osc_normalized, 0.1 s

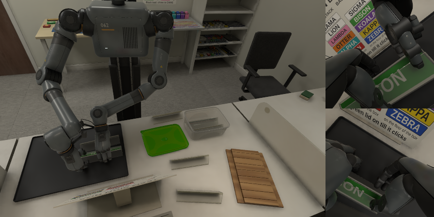R 530 -200 40, -60 10 -79, 80 13 -59, 26, tips 16 22 124, 25 62 124, 6 67 124, -13 41 61. L 520 -118 26, 12 2 -99, -98 -15 -12, 60, tips 17 15 121, 25 -62 125, 6 -62 125, -14 -62 121. Base. Camera 1027 47 814, -72 16 -68, 16 99 7

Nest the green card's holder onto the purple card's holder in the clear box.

[0.000, 0.000, 0.000, 0.000, 0.000, 0.000, 0.76, 0.000, 0.000, 0.000, 0.000, 0.000, 0.000, 0.000, 0.000, 0.000, 0.000, 0.000, 0.000, 0.000, 0.000, 0.000, 0.000, 0.000, 0.000, -0.20, -0.006, -0.016, 0.003, -0.001, 0.018, -0.006, 0.000, 0.020, -0.006, 0.001, 0.019, -0.007, 0.000, 0.000, 0.000]
